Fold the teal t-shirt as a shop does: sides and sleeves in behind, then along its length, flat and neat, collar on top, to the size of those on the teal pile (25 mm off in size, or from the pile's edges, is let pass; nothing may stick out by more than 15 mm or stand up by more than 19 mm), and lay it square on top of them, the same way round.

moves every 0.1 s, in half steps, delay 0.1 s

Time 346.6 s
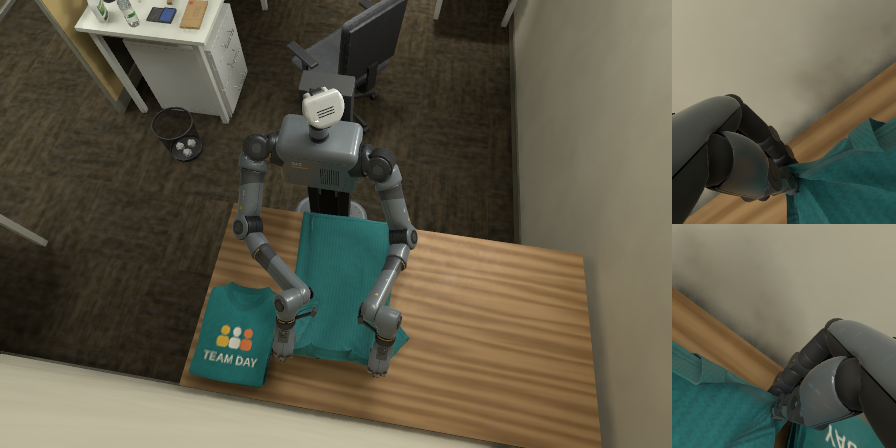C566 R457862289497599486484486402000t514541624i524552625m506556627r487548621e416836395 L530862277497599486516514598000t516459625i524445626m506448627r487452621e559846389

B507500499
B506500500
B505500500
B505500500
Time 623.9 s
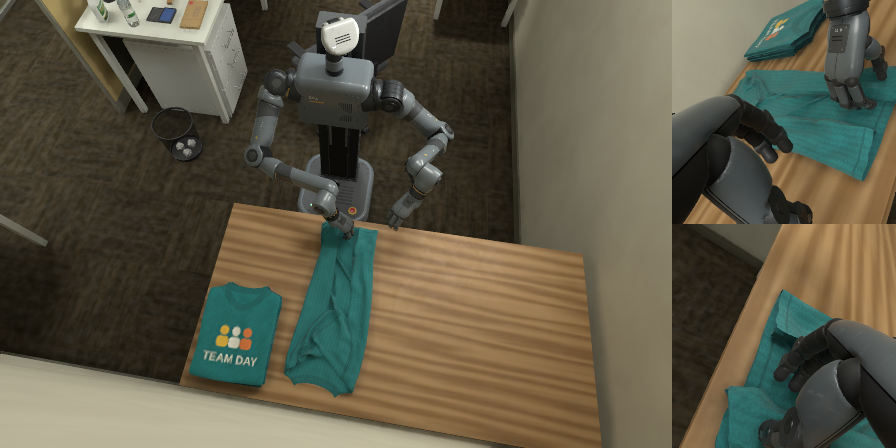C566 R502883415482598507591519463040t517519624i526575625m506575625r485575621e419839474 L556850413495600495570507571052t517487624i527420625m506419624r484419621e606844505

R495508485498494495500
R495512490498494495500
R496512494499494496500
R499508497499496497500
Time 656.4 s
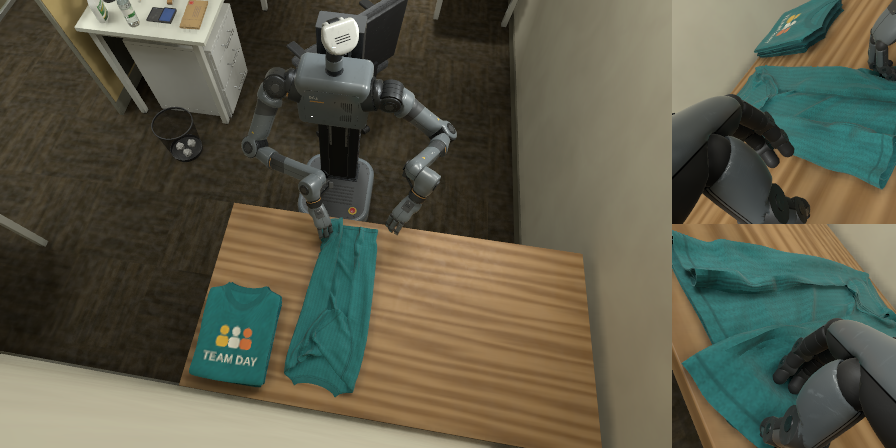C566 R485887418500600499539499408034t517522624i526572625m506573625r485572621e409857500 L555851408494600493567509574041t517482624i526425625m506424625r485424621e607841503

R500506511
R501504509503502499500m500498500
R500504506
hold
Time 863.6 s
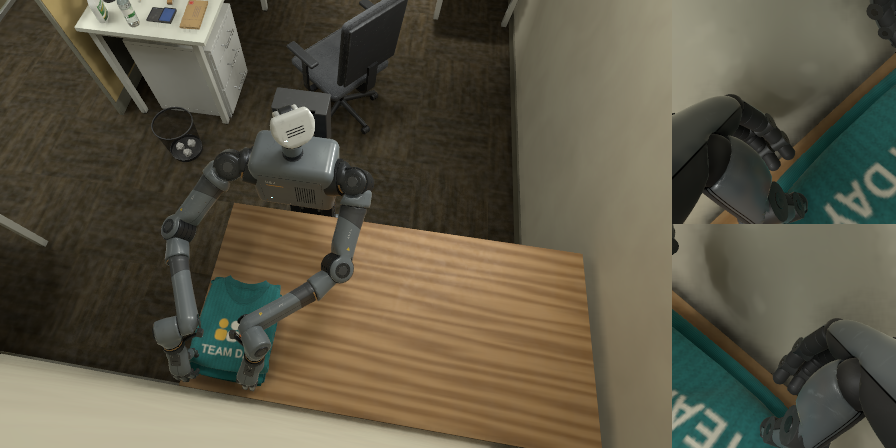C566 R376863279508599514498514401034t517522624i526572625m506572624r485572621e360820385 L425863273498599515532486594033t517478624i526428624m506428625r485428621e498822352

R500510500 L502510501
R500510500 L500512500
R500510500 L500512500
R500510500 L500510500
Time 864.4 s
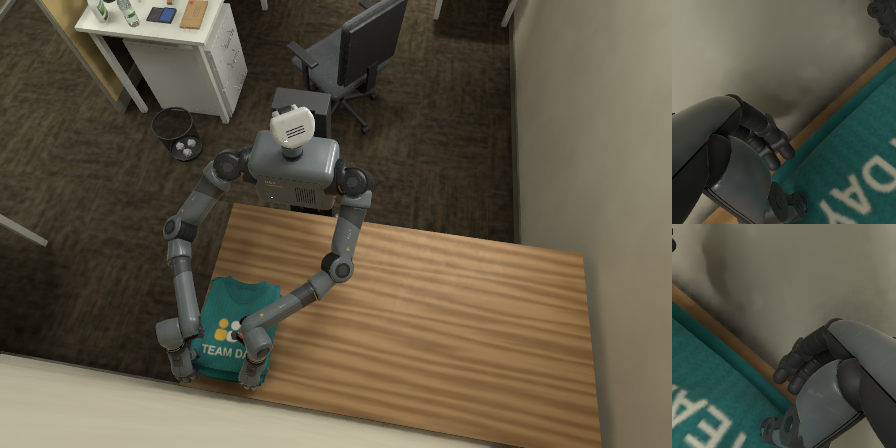C566 R376868279508599514498514401034t517522624i526572625m506572624r485572621e361822386 L426868273498599515532486594033t517478624i526428624m506428625r485428621e498823353

R500510500 L500512500
R500512500 L500510500
R502510501499502502500 L502510501
R502508501 L502508501
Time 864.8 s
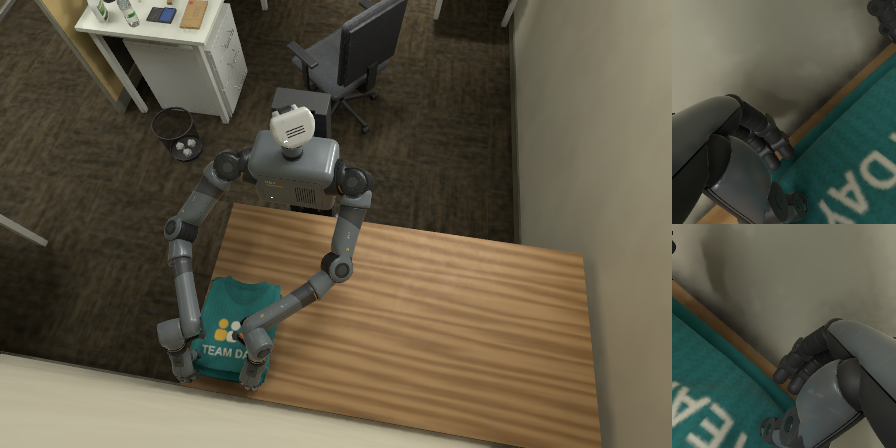C566 R376870279508599514498514401034t517522624i526572625m506572624r485572621e361823386 L426870272498599515532486594033t517478624i526428624m506428625r485428621e498824353

R500506500500500500500
L500502500
hold
L500502500
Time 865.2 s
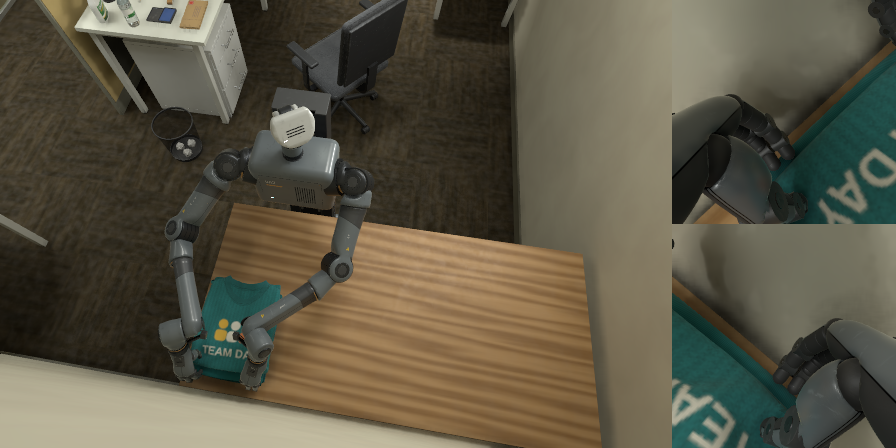C566 R376871279507599514497514401034t517522624i526572625m506572624r485572621e362823386 L426871273498599515532486594033t517478624i526428624m506428625r485428621e498825354

Rt500501500
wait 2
R500502500 L500502500
L500504500
R502504501
hold
R500502500 L500502500
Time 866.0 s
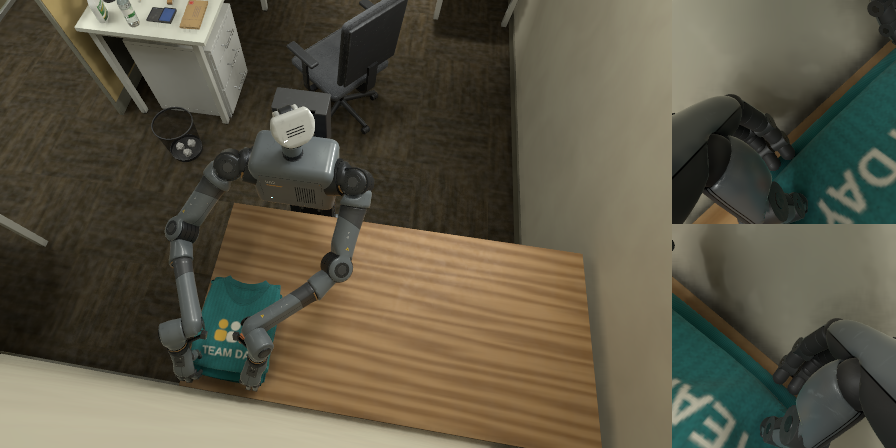C566 R376872279507599514497514401033t517522624i526572625m506572624r485572621e362823386 L426872273498599515532486594034t517478624i526428624m506428625r485428621e497825354

L500504500
R500502500
hold
R500504500
L502504501
hold
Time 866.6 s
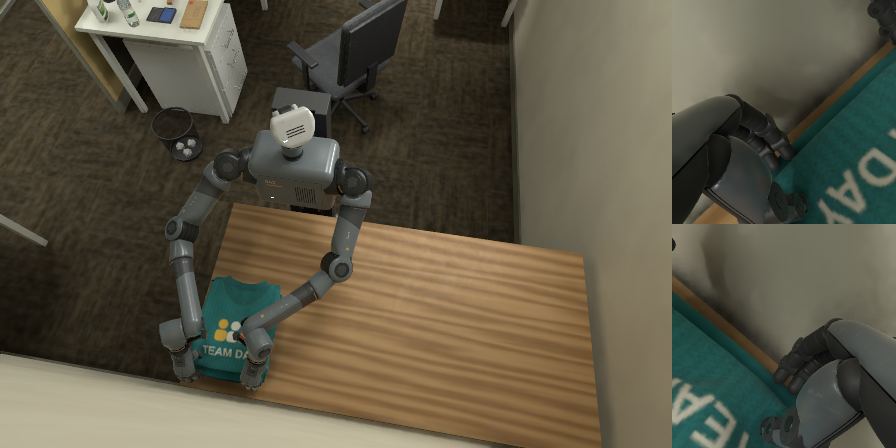C566 R376872279507599514497514401033t517522624i526572625m506572624r485572621e362823386 L426872273498599515532486594034t517478624i526428624m506428625r485428621e497825354

R500502500 L500504500500498500500
Rt500500499 Lt500501500
R500504500
hold
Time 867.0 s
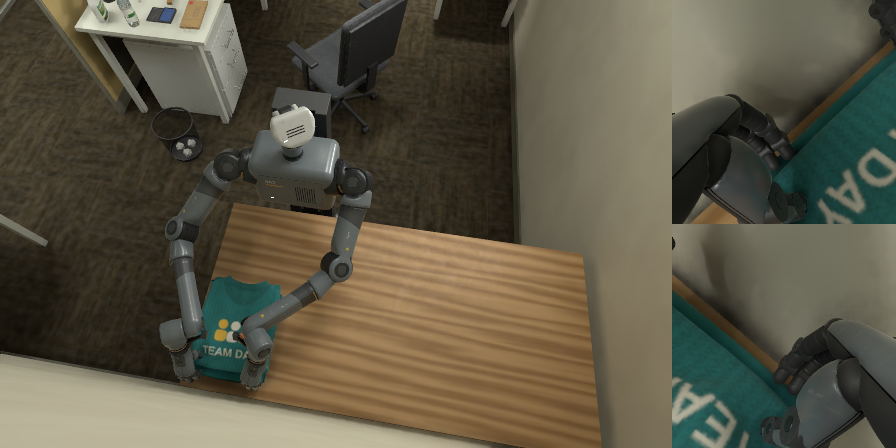C566 R376872279507599514497514401033t517522623i526572625m506572624r485572621e362824386 L426872273498599515531486594033t517478623i526428624m506428625r485428621e497825354

hold
hold
Rt500503501i500496500m500496501r500496500 Lt500496500i500504500m500505500r500504500
R500500500503500499500i500495500r500495500 L501504503503500499500
R501500503504500499500t500503501m500495500r500495500 L501504503504500499500t500496500i500504500m500505500r500504500
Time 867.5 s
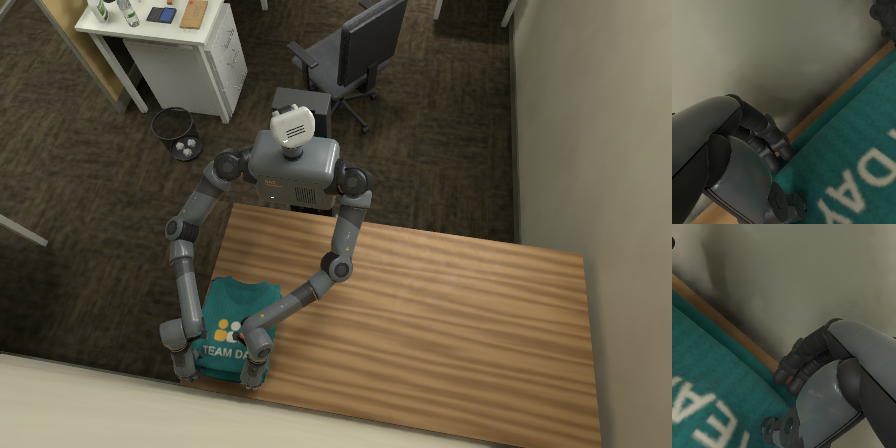C566 R376873279507599514497514401031t517523623i526570625m506570625r485570621e362824386 L426872273498599516531486594030t517477623i526430625m506431625r485430621e497825354

R501502503504500499500t500504500i500495500m500494500r500495500 L501504503504500499500t500496500i500504500m500505500r500504500
R501502504504500499500t500505500i500495500m500494500r500495500 L501502504504500499500i500504500m500505500r500504500
R501502504504500499500t500505500i500495500m500495500r500495500 L501502504504500499500t500496500i500505500m500505500r500504500
R501502503504500499500t500505500i500495500m500494500r500495500 L501504504504500499500t500496500i500505500m500505500r500504500
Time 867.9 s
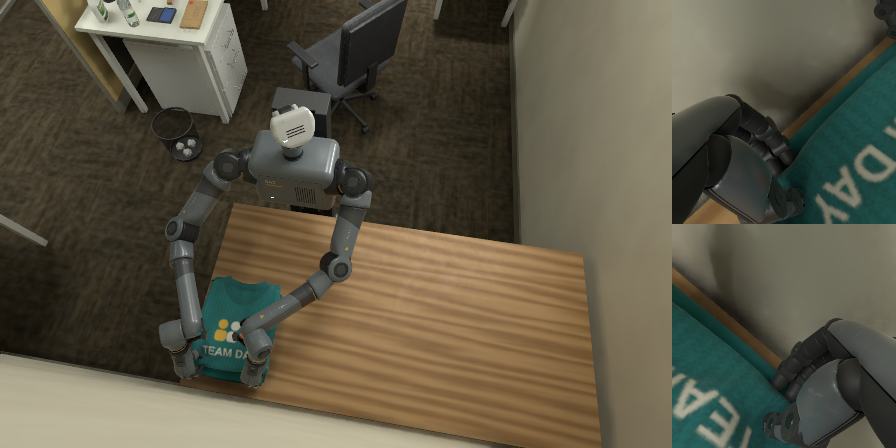C566 R376873280508598517497518402019t517527624i525563625m506563625r486564621e362823385 L426872274498598519531482593021t516473623i525435625m506437625r486435621e497824354

R501502503504500499500t500505500i500495500m500494500r500495500 L501504504504500499500i500505500m500506500r500504500
R501502504504500499500t500506500i500495500m500494500r500495500 L501504504504500499500t500496500i500505500m500506500r500504500
R501502504504500499500t501506500i499495500m500494500r500495500 L501504504504500499500t501496500i499506500m500506499r500504500
R501502504504500499500t501507499i499494499m500493499r500495500 L501504504504500499500t501496500i499506500m500507499r500504500
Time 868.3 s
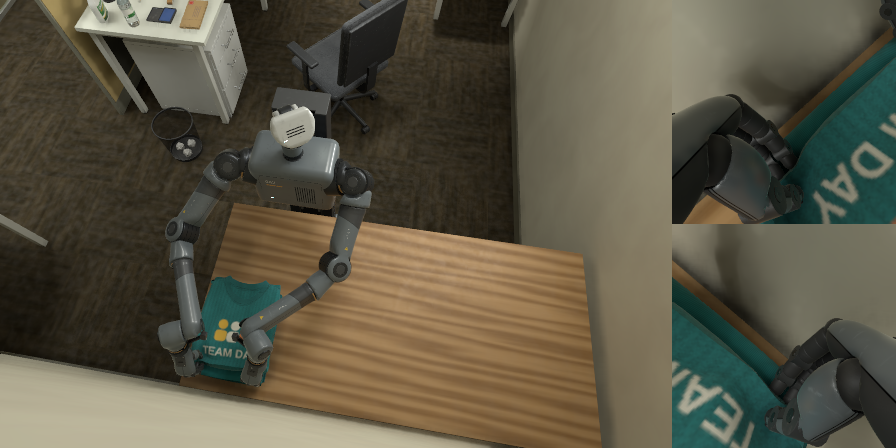C566 R377873281508597521497521402009t516532624i525558625m506557625r486558621e363823385 L426872275499597523531479593012t516469623i525440625m506442626r486440621e496823353

R501504504504500499500t501507499i499493499m500493499r500495500 L501504504504500499500t500495500i499507499m500507499r500504500
R501504504504500499500t500507500i499494500m500492499r500495500 L501504504504500499500t500494500i499508499m500507499r500504500
R501502503503500499500t500503499i499494499m500497498r500495500 L501504504t500499500i499508499m500507499r500505500
Rt501508498i499494498m500495497r500495500 Lt500499499i499508498m500502498r500505500
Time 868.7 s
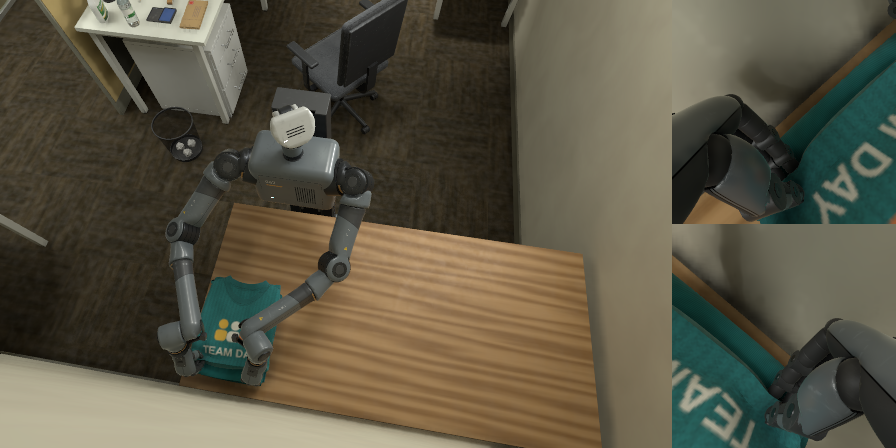C566 R377873282509597524498524403004t516534625i524554626m506553627r487552621e363822384 L427872275499597525531476592007t517469625i524445626m506447626r487445621e495823353

R499504502t502522493i499488496m500491496 L499504502t500491498i500506498m500504498r501507500
Rt504533486i499482492m500487494 Lt502476493i499511495m500507496
Rt505538482i498478490m500485493 Lt504465487i499516492m500510495
Lt505462483i498520490m500512494
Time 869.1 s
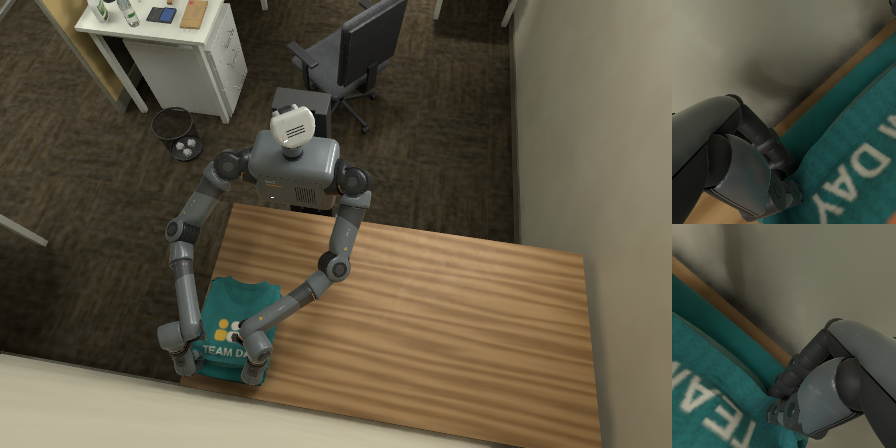C566 R377872282509597524498524403000t516536624i524551625m506552626r487548621e363822384 L427872276499597526531476592003t517468624i524448625m506448625r487452621e495823353

L500504500
hold
Li498521490
Lt505464483m500513493
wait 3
L500504500
R500500500 L500502500
R498496499 L500498500
R498494499 L499494497
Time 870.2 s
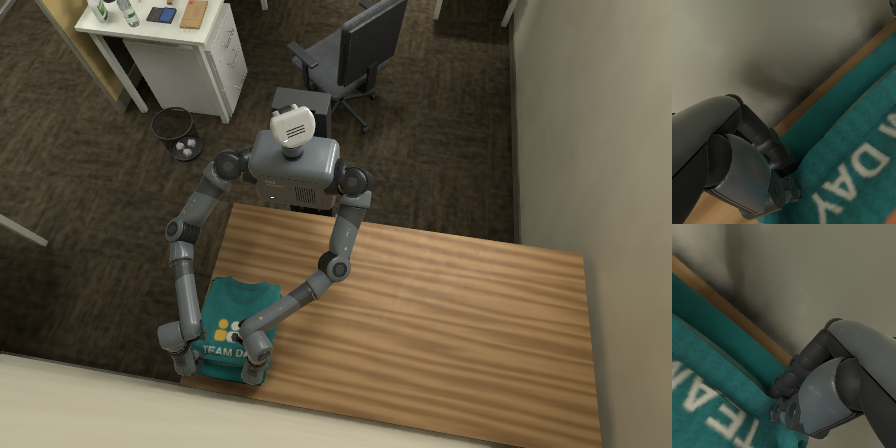C566 R377872282509597524498524403000t515538624i524551625m506551626r487548621e363822384 L427871276499597526531476592002t516466624i524447625m506448626r487452621e495823353

R499490497t507535483 L499490497
R499486497 L499488497
R497488497 L499490496
R498492495 L498494495
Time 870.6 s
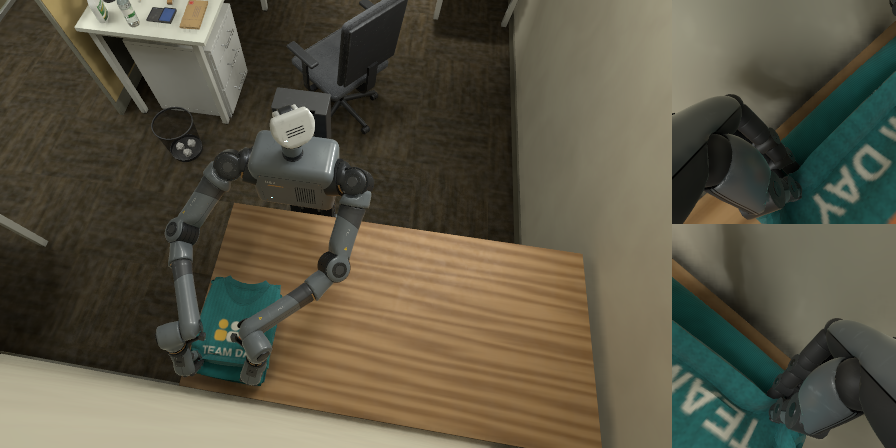C566 R377870282509597524498524403000t514538624i524551625m506551626r487547621e363821384 L426870275499597526531476592001t516465624i524447625m506448626r487452621e495822353

R498498495 L498496495i498522490
R498500495 L498498495
R498500495 L496500492
R498500493 L496500492m500514493
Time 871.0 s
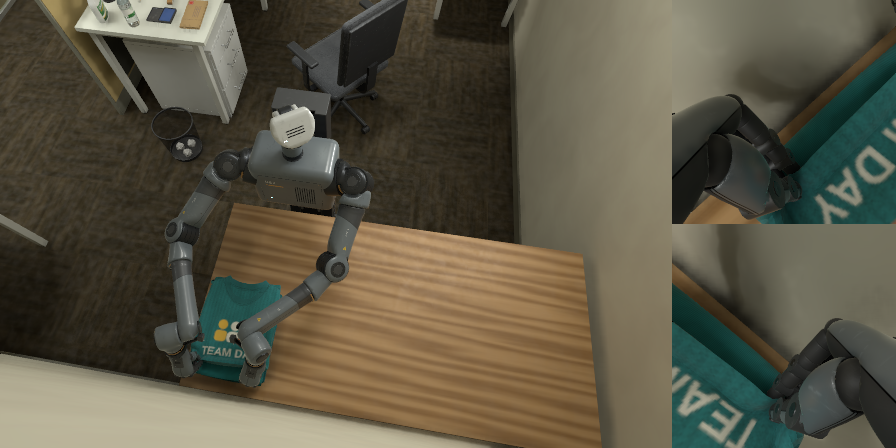C566 R376870281509597524498524403000t514538624i524551625m506551626r487547621e363820383 L426869274499597526531476592001t516465624i524448625m506448626r487452621e494820353

R498500493 L496500492t505464483
R496500492 L495500490
R494500492 L495500490
R494500492 L495500490
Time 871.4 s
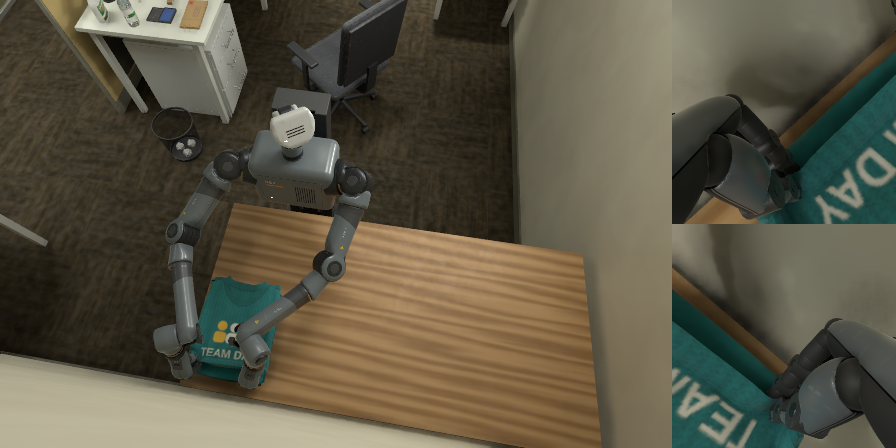C566 R375870279509597524498524403000t514538624i524551625m506551626r487547621e365820381 L425869272499597526531476592001t516466624i524448625m506448626r487452621e491818352

R494500492 L493500489
R497500490 L491500488
R496500492 L494500487
R496500492 L497500490
